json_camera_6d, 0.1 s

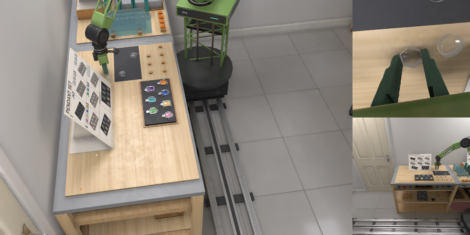R -382 -251 2024, 3 66 75, 31 71 -63, 33. Base. Camera 1359, -3 -66 -75
{"arm": {"position": [-0.382, -0.251, 2.024], "rotation": [0.951, -0.250, 0.180, 0.307, 0.710, -0.634], "gripper": 0.033}, "base": [0.000, 0.000, 0.000]}

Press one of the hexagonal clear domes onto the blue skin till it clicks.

{"arm": {"position": [-0.382, -0.251, 2.024], "rotation": [0.951, -0.250, 0.181, 0.307, 0.709, -0.635], "gripper": 0.030}, "base": [0.000, 0.000, 0.000]}
